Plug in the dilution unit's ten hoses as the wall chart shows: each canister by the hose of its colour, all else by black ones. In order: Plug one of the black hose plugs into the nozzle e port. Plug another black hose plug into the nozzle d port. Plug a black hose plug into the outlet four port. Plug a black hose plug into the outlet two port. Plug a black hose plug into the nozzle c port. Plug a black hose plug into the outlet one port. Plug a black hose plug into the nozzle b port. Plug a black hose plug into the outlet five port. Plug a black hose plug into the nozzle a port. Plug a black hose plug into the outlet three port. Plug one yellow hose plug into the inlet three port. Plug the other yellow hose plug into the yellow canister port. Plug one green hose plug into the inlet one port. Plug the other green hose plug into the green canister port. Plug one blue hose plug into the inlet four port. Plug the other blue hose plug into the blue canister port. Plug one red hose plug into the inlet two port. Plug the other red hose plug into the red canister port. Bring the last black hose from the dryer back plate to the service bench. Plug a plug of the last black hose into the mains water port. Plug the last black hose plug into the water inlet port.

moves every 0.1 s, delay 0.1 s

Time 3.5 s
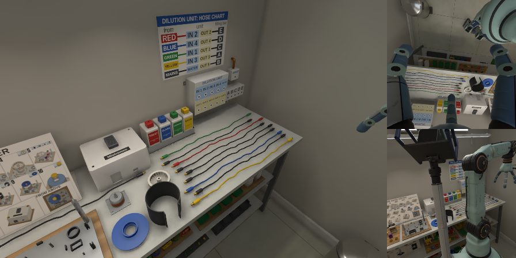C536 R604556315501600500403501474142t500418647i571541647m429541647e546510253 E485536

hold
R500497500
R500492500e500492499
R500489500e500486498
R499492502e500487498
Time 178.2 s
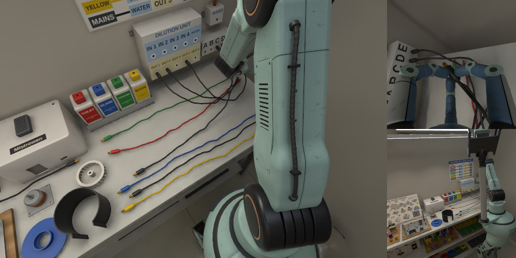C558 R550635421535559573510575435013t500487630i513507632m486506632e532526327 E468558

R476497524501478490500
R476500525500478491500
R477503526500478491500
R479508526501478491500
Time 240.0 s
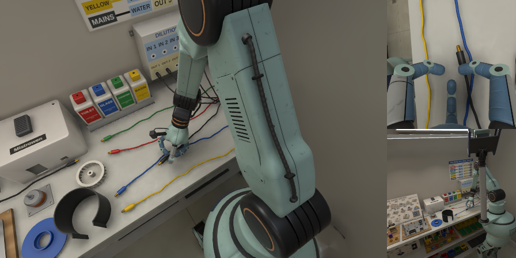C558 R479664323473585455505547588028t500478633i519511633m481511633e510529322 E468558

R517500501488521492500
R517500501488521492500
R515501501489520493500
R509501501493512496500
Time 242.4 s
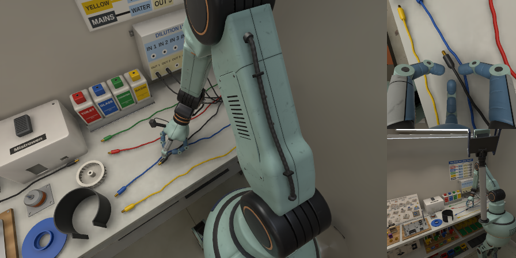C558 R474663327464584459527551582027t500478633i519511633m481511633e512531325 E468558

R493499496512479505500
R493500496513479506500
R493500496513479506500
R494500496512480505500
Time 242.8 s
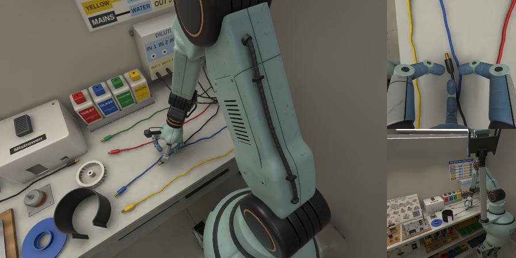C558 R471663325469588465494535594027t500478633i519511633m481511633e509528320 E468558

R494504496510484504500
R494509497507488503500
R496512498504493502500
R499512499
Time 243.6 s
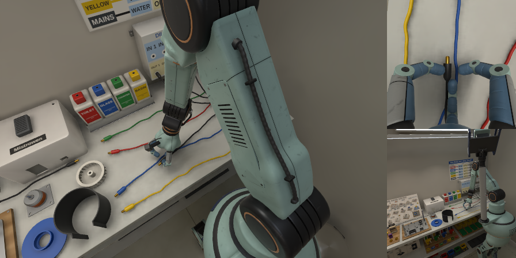C558 R470668323472591471470520593026t500478633i519511633m484512632e505529318 E468558

R515501485m496498501
R514501486m495498501
R508499491
R503496497m495499502
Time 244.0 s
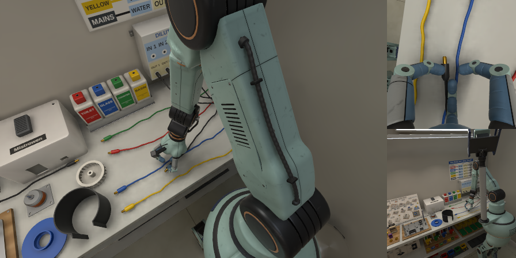C558 R475668318471592471470520593026t500479633i519511633m483511632e506527317 E468558

R502490502497503499500m495499502
R503486505495507497500m498500501
R505489507490513495500m501501500
R506495507486518493500m502501499
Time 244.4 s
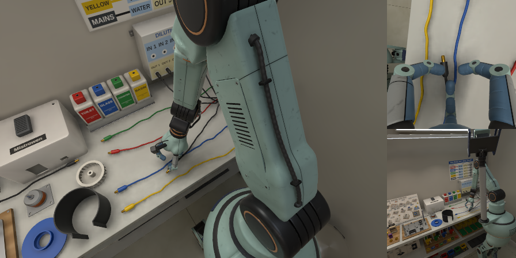C558 R477663319472590467481529594028t500479633i519511633m479510633e510525317 E468558

R508499508485520491500m502501499
R509501508484521491500
R508501507485521492500m501500500
R509501507485522491500
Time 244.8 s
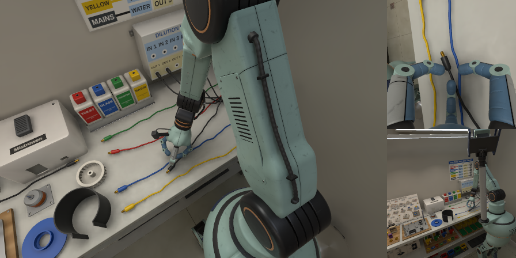C558 R480663322471585457511548587028t500478633i519511633m481511633e512527321 E468558

R509500507485521491500
R508501507486519492500
R505501504491512496500
R502500501497504499500
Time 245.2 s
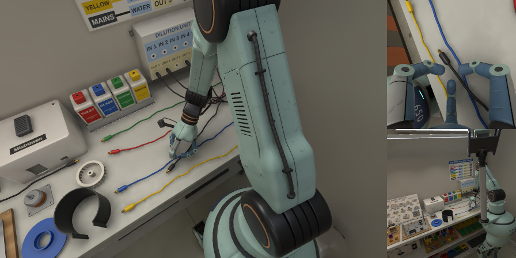C558 R484663324467579448541561567027t500478633i519511633m481511633e515532327 E468558

hold
hold
R498500498502501492500t500494500i505503500m495503500
R496500496504502485500
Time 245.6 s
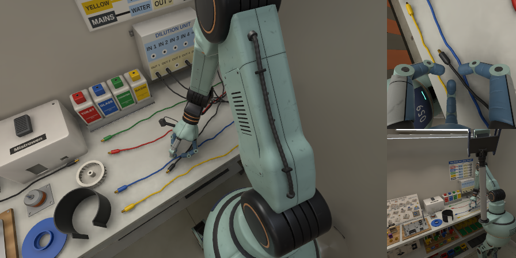C558 R484663324468579448544561566027t500478633i519511633m481511633e515533328 E468558

R495500494506503483500m495503500
R496500493507504483500i502502500
R497499494508504485500t500499500
R497499495508505487500
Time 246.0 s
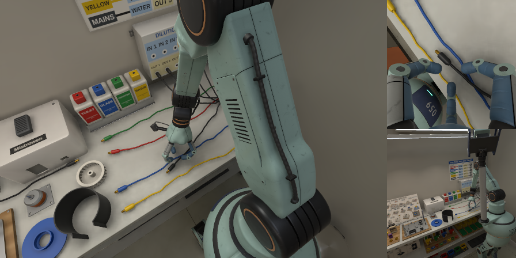C558 R483663322486589457560542568039t500473633i524514633m476514633e510528321 E468558

R497500495509506488500
R497500494510507489500
R496500494510508491500
R497500494509508493500
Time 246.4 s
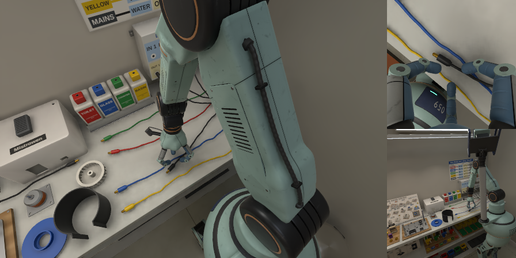C558 R482664320499596471572521566040t500472633i524514633m476514633e506524313 E468558

R497500495509509494500
R497500494510509495500
R497500494510510497500
R498500494509511499500
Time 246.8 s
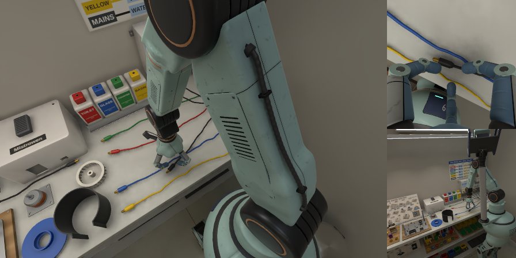C558 R480664318504599485582505557040t500472633i524514633m476514633e503522306 E468558

R498501495508511500500
R498502495507511500500
R498503495506512501500
R498504496505512502500
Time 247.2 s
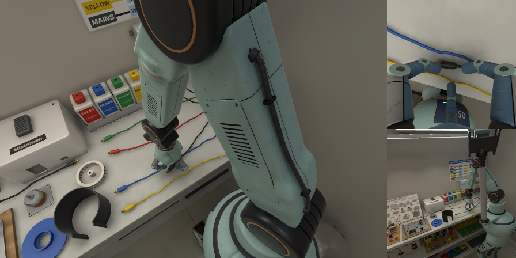C558 R479664316502600496591500542040t500472633i524514633m476514633e502520302 E468558

R499507497503508501500
R499509498502503501500
hold
R500502499500500500500
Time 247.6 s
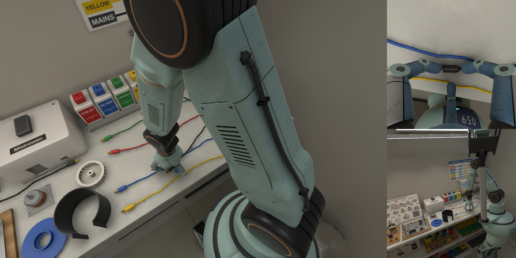C558 R478667315500600500594500533040t500472633i524514633m476514633e500521302 E468558

hold
hold
R499504499
R498509498
R498509499
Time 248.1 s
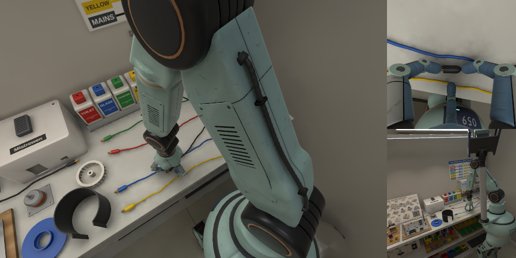C558 R478668314500600500594500533040t500472633i524514633m476514633e498522302 E468558

R499507500
R500506500
R500505500
R500504500
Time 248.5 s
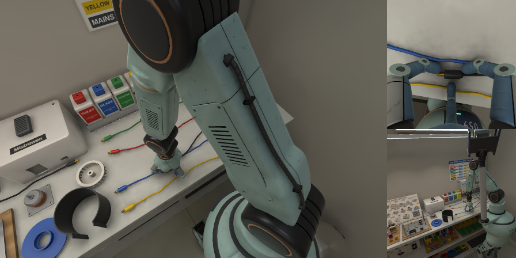C558 R478672314500600500594500533040t500472633i524514633m476514633e496524304 E468558

hold
R500502500i501500501
hold
Rt500507500i496497501m506497500
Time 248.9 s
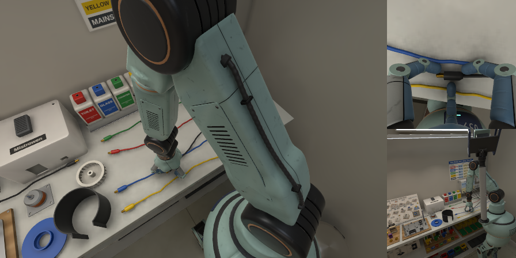C558 R478672314500600500594500533040t500472633i523514632m476514633e495525304 E468558

Rt500513500i491494501m511494500
Ri491494501
R500503499t500499499i499499500m501499499
Rt500500498i496497498m504498497
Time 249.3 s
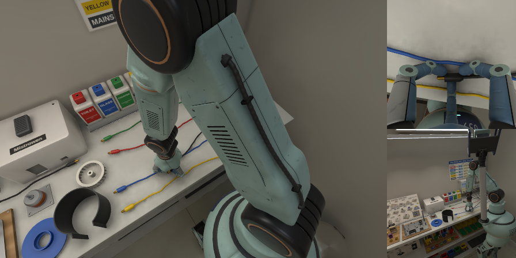C558 R478672314500600501594500533022t500483633i518511633m484510634e495525304 E468558

Rt500503497i493496496m507496495
Rt500506497i491495496
R501502499
Ri493496497m506496497
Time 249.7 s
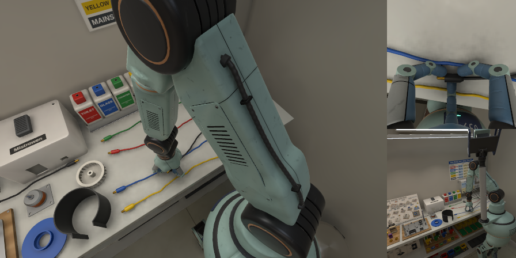C558 R478672314500600501594500533020t500483631i517509631m485509631e495525304 E468558

Rt500503499
hold
Rt500503499m507495496
R500501499
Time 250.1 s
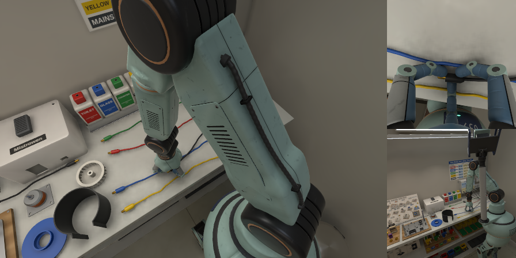C558 R478672314500600500594500533018t500483631i515508630m485509632e495525304 E468558

R500498499
R500495499
R500493499i496499499m506496497
R500491500t500502499i497500500m505497497
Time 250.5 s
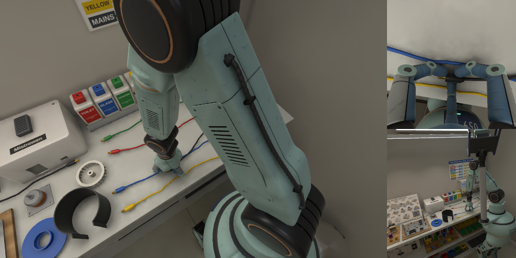C558 R478671314500600500594500533017t500483631i514506630m485509632e496524304 E468558

R500489500
R500489500
R500493500m505496497
hold
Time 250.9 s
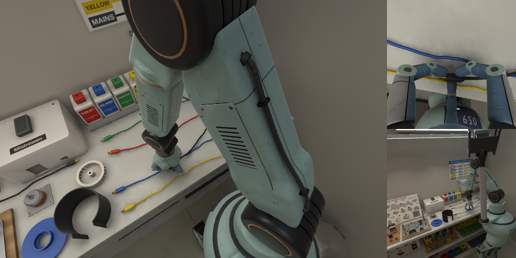C558 R478666314500600500594500533017t500483631i515507631m485509632e499521301 E468558

hold
R495496506500503500500
R490492513500505500500
R486492518500506500500
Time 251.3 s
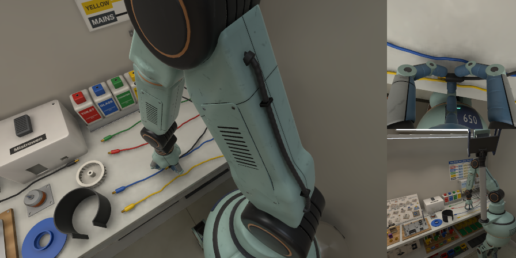C558 R476665316500600500595500531017t500483631i514507631m485509632e500520301 E468558

R482494521500507500500
R480497522500508500500
R481501521500508500500
R484507518500508500500
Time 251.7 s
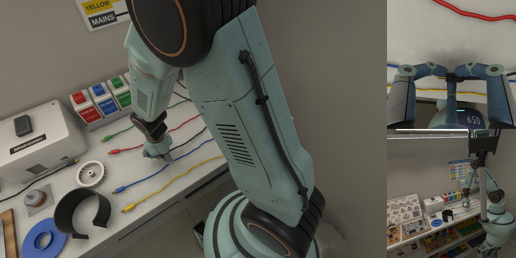C558 R469663325500600500598500520017t500483631i514507631m485509632e500521303 E468558

R487512514500507500500
R493514507
R497514502501501500500
R499512501
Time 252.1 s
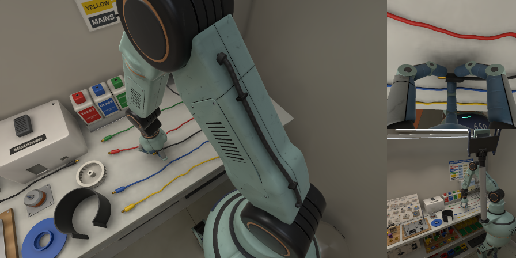C558 R464668330501600499599500512017t500483631i514507631m485509632e495527307 E468558

R500509500
R501506500
R500502500
hold
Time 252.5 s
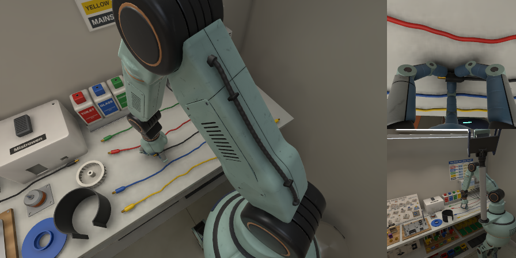C558 R464672330500600500599500512017t500483631i514507631m485509632e493530309 E468558

hold
Rt500502500m504498498
Rt500501500i499500500m501499500
Rt500499500i501501500m499500500
Rt500497500i503502500m497501500
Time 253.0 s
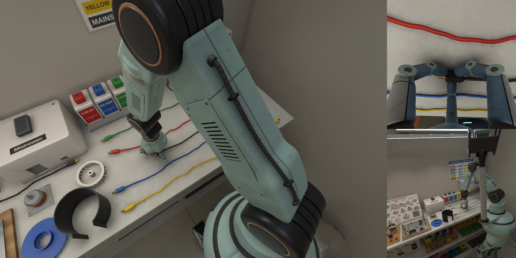C558 R464671330500600500599500512018t500483632i514507631m485509633e493530309 E468558

Rt500494500i505503500m496502499
Rt500492500i506504500m494503499
Rt500495500i505504501
Rm497502500
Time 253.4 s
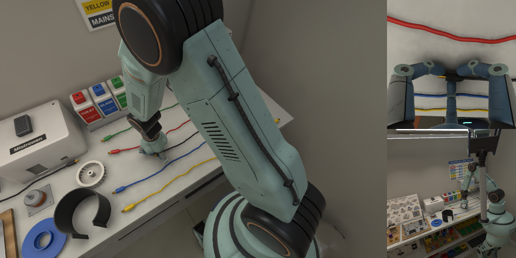C558 R464671330500600500599500512030t500476632i519510631m480512632e493530309 E468558

hold
Rt500500501
Ri500501501
hold
R500499500
R500493500
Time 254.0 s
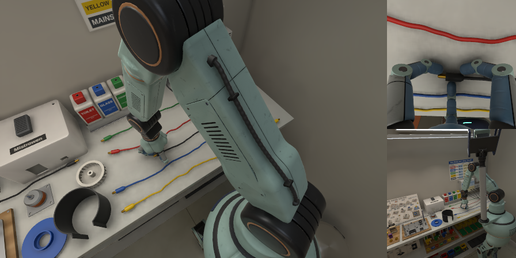C558 R464671330500600500599500512034t500475633i522512633m478513632e493530309 E468558

R500487500499500500500
R501486500497497501500
R502490501496494501500
R501495501497495500500
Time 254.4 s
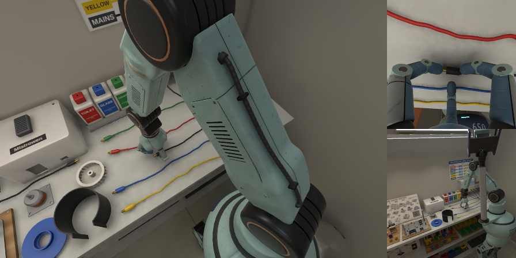C558 R464666330499600498599501515034t500475633i521513633m478513632e496527308 E468558

hold
R500500500500500500500
hold
Rt500503500i497498500m503498500
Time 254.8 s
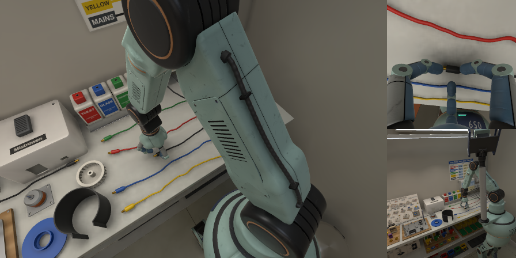C558 R464666330500600496598501518034t500475633i521513633m478513632e497526308 E468558

R501498502497496501500t500502499i497498499m502498499
R503497503494492503500t500503500i497498500m503498500
R504497504492491504500t500501499i498499499m502499499
R504497504492491505500t500499500i500500501m500501500
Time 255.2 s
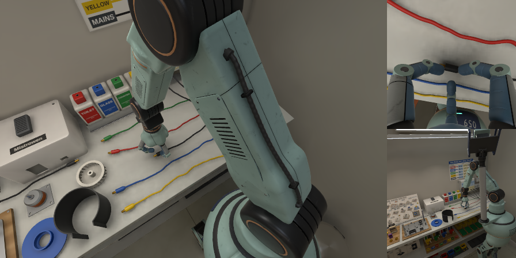C558 R465665331497599490597505525028t500478633i519511632m480511632e498526309 E468558

R504498504492492506500t500501499i497498499m502499499
R505499504493492507500t500499500i500500501m499500501
R505500504493492509500t500502499i497498498m502498499
R505500504493493510500t500501501i501501500m500500501
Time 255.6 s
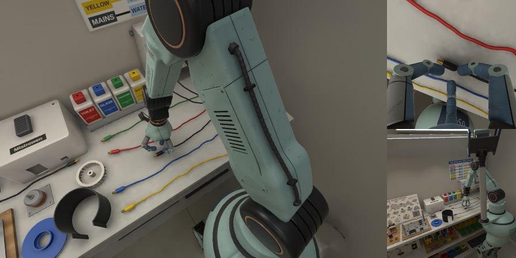C558 R467664332490597478591518536027t500478632i517510632m481511632e501527314 E468558

R505500504494494511500t500501501
R505500504494494512500i502501501
R505500504495494512500
R505500504496495513500
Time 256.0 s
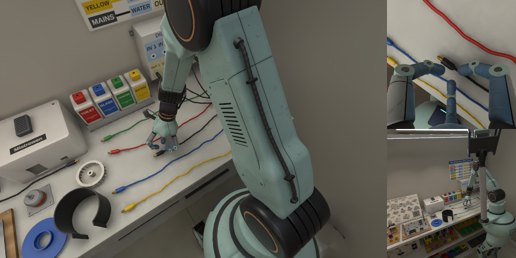C558 R469664334477592468583536542027t500479633i518510632m481511632e506529319 E468558

R506499503497496515500
R506500504499496516500
R506500504500497515500
R505500503500498514500
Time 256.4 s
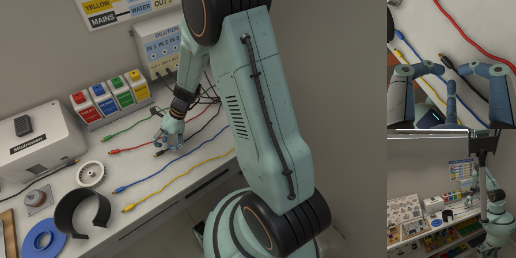C558 R471663335460584463570554546027t500479633i518510633m481511632e511532325 E468558

R503500502501499509500
hold
R500500500500500501500
hold
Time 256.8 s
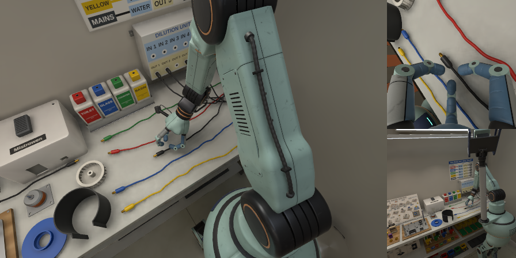C558 R472663336451579463563561548027t500479633i518510633m481511632e514533329 E468558

R500500500
R498500498500501500500
R492503492500507500500
R487506485500512500500
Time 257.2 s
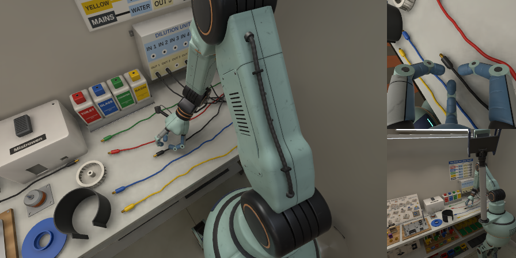C558 R471663335450579464564562546027t500479633i518510633m481511632e514533328 E468558

R488508485500512500500
R491509489500508500500
R495510494500504500500
R498511498
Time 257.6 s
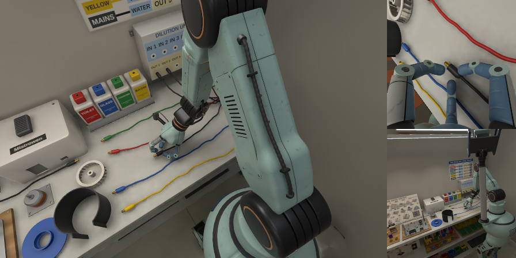C558 R466667330445579471570562536027t500479633i518510633m481511632e511534327 E468558

R500509500
R500506500
R500504499
Ri500502501
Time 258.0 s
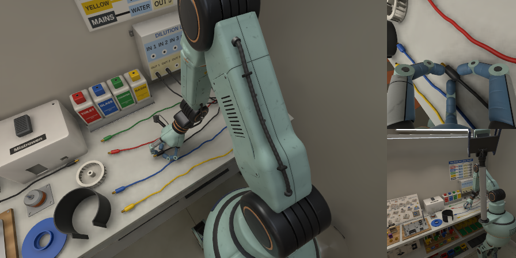C558 R466670330445579472570562536026t500479633i519509632m481509632e509536329 E468558

Ri500503501m500502501
Ri500504501
Rt500505500i495501501m504500501
Ri495500501
Rt500505500m504499501
R499503500t500504500i495499500m505499500
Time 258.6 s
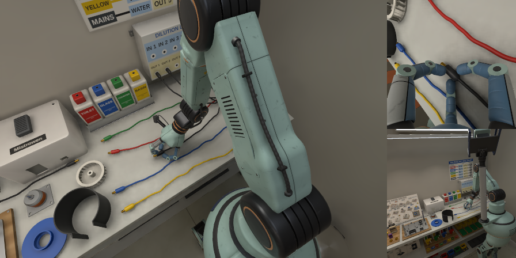C558 R466670330446579472570561536021t500482633i517508633m483508632e509536329 E468558

Rt500499500i495499500m505499500
Rt500500499i498501499m502500499
Rt500503498i495499497m504499497
hold
